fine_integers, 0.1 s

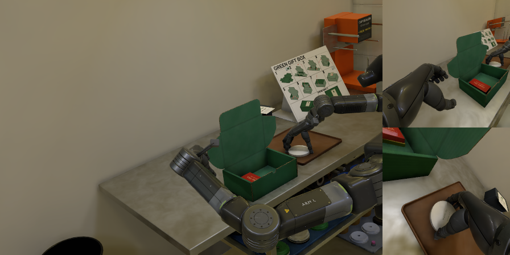R 588 -186 19, 0 0 -100, 92 40 0, 86, tips 15 -3 126, 21 98 126, 4 99 125, -13 94 121, -28 95 107. L 570 338 192, 5 -59 -81, -84 41 -35, 60, tips 15 -9 125, 21 -84 126, 4 -85 125, -12 -85 122, -27 -87 109. Base. Camera -475 1245 914, 71 -59 -38, -67 -73 -14
58815,-18591,1877,17141,26287,-39,8637,1521,-301,12561,2122,9817,12623,395,9855,12550,-1296,9403,12126,-2761,9461,10718,57027,33787,19209,13478,-24121,8179,6031,1516,-923,12452,2113,-8445,12557,395,-8462,12530,-1243,-8540,12153,-2715,-8705,10911,0,0,0

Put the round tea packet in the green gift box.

58833,-18603,1908,17145,26290,-42,7020,1523,1054,12782,2021,8828,12712,398,9508,12569,-1292,9455,12122,-2782,9632,10700,57044,33784,19207,13475,-24118,8181,5995,1531,-897,12454,2103,-8496,12557,392,-8490,12529,-1247,-8555,12153,-2710,-8689,10915,-6,13,3
